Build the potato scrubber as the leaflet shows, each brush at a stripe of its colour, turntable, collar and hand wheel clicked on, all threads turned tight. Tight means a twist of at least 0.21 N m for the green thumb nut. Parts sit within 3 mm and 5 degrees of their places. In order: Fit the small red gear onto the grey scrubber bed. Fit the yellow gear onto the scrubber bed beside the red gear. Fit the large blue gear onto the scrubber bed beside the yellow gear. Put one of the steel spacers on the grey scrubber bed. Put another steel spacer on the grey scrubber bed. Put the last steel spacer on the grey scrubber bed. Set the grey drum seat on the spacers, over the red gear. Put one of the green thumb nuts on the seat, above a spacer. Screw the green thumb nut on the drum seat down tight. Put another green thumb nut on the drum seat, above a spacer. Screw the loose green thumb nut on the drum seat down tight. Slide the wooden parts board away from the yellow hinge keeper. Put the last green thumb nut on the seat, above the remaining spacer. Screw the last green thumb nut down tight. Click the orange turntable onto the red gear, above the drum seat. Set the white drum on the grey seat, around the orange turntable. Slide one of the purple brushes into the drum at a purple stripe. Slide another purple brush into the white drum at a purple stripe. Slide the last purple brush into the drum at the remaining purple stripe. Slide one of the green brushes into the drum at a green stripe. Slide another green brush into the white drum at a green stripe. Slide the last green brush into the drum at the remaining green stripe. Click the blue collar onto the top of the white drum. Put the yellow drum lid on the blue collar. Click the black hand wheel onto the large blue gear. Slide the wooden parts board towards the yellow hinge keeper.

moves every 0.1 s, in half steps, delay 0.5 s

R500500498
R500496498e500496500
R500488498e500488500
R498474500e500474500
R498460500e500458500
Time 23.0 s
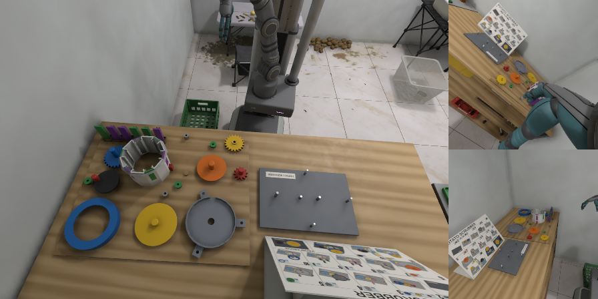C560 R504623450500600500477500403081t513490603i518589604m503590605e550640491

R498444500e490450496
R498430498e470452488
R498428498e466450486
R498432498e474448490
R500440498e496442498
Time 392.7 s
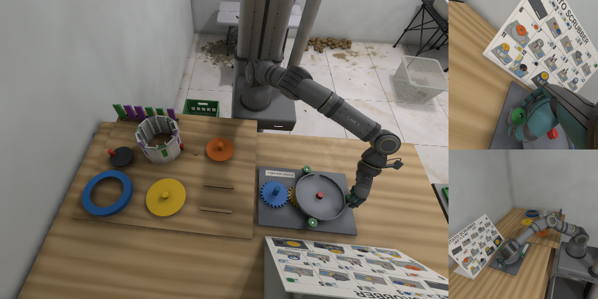C560 R609685308500600500456500410026t511514604i513567605m506537560e556625380

R492446506502510500500
R482436514500522500500
R470444526500534500500
R460462534500544502500
R456476538500550502500
R454486538500552502500
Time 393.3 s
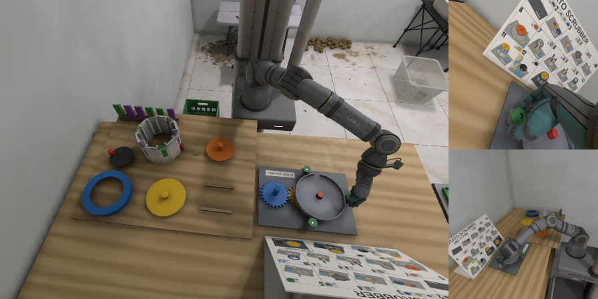C560 R609685308500600500456500410023t512515604i513564605m506536562e556625380

R454494540500552500500
R454496540500552500500
R454500540500552500500e490494502
R454502540502554500500
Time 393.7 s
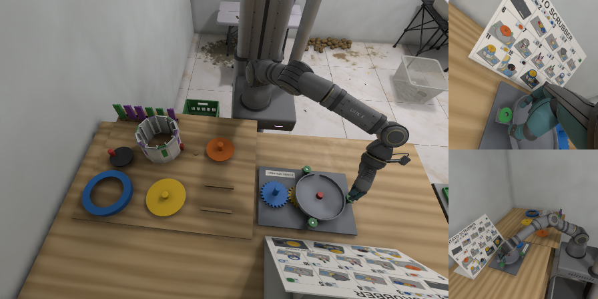C560 R605676311501600500444500417023t512515604i513564605m506536562e556621383

R454502538500554500500
R452502538502554502500
R454502538500552502500
R454504540502552502500
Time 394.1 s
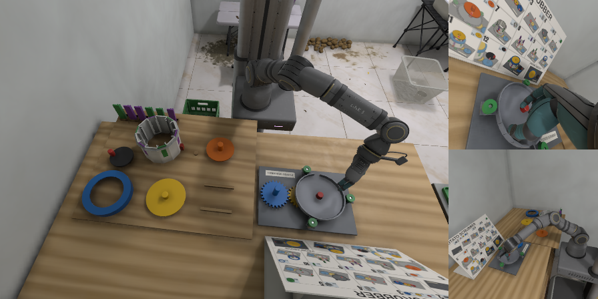C560 R598675317500600500421500438023t512515604i513564605m506536562e556618385

R454506540500552500500
R454508540500552500500
R454508540500552500500
R456510538502550500500
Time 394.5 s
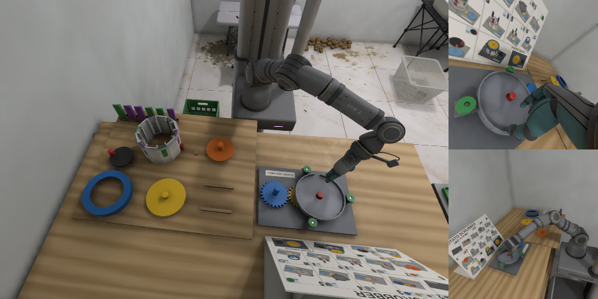C560 R592675323500600500408500460023t512515604i513564605m506536562e554618385

R456510536502548500500e488486508
R464512530502540500500e494486510
R472514524500532500500e498488510
R482512514500520500500
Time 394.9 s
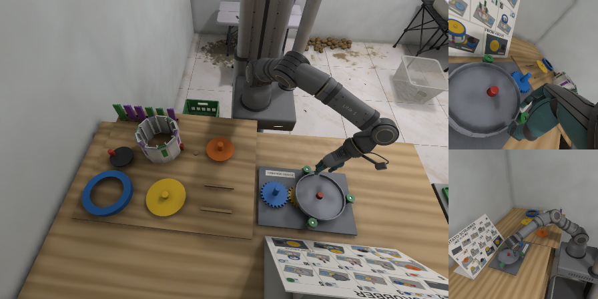C560 R585676329500600500401500486023t512515604i513564605m506536562e552616386

hold
hold
hold
hold
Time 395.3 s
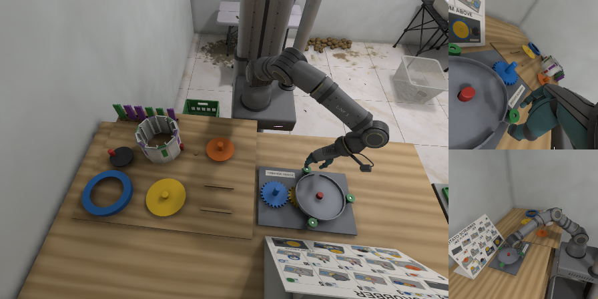C560 R579678334500600500401500512023t512515604i513564605m506536562e550614387

R496510498500498500500
R494522496500496500500
R492532496
R494534498
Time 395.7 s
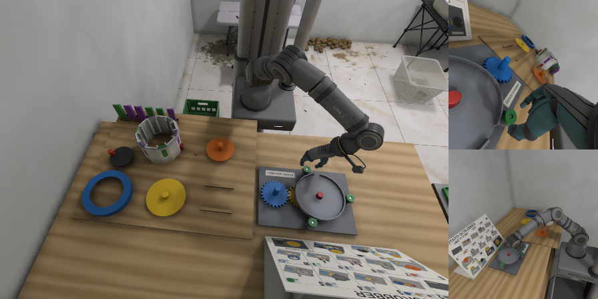C560 R577679336500600500402500520023t512515604i513564605m506536562e550613388

R496524500
R498514500
hold
hold
hold
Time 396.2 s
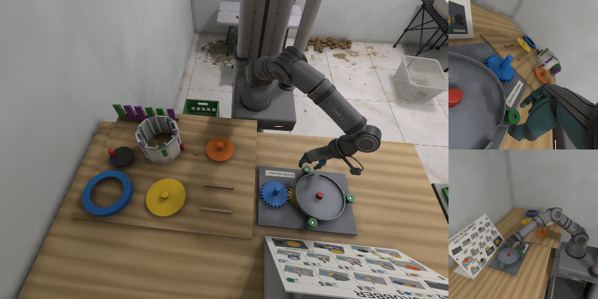C560 R576683336500600500402500519023t512515604i513564605m506536562e550614387

Rt501502500i500497500
Rt501504500i500495500
Rt500504500
Rt500504500i500495500
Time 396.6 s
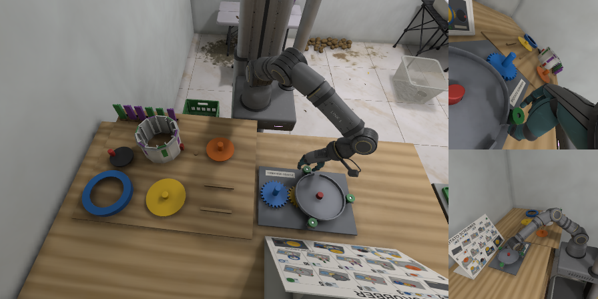C560 R576685336500600500402500519023t512515604i513564605m506536562e550615387

Rt500503500i500495500
Rt500503500i500495500
Rt500504500i500494500
Rt501507499i501491498
Rt502526491i504474488m500500498
Rt505542478i508461474m500500497
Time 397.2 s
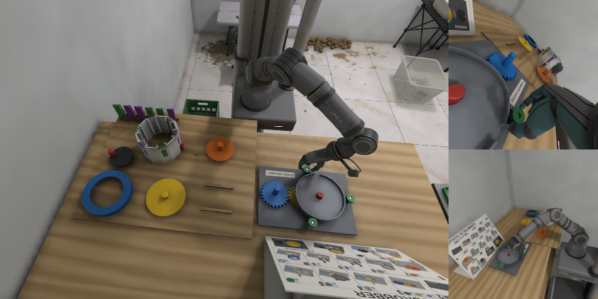C560 R576685336500600500402500519017t513518604i513559605m506536562e550615387

Rt507546472i509458468
Rt508546471i509458468m500500497
Rm500500497
Rt509545472
Rt509544472i510456468m500500497
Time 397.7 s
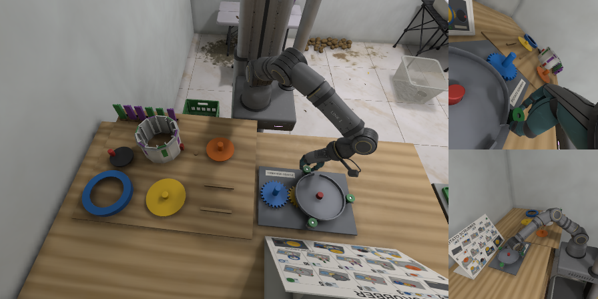C560 R576685336500600500402500519011t512521604i514554605m506536561e550615387

hold
hold
R496498502500516500500m500501498
R496498502500532500500
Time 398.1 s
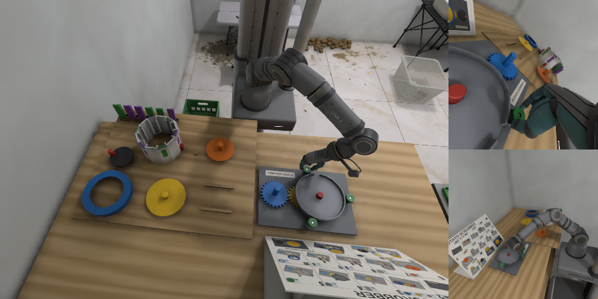C560 R577685336500600500402500518010t511523604i513555605m506536557e550615386

R496498502500546500500e518516490
R496498502500552500500
R496498502500554500500e526516494
R498498504500552500500
R498496504500538500500
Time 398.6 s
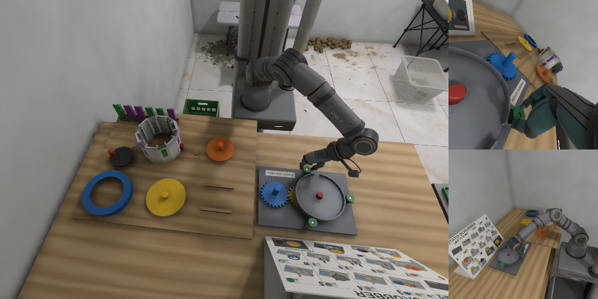C560 R577685336500600500402500521010t511523604i513555605m506537554e550615386

R498496504500524500500t517543472m500501499
hold
hold
hold
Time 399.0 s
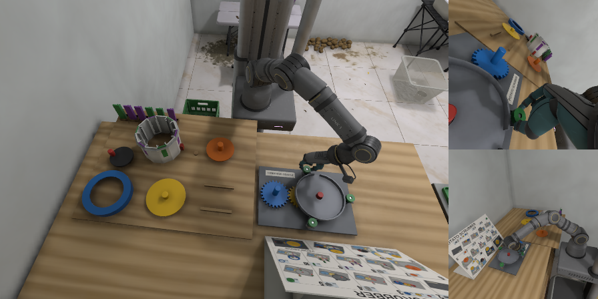C560 R576685335500600500411500545009t506524603i514554605m506537554e553618385

R498496504502512500500t520543472i509457469e510500502
R498496502500524498500
R498496502500532498500t521544471e518506500
R498496502500536498500
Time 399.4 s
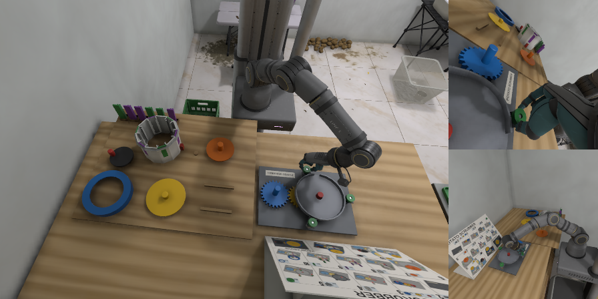C560 R576685335499600500417500556009t503524603i515554605m506538553e555619384

R498496502500528500500e516506500
Rt522544470i509458470
hold
hold
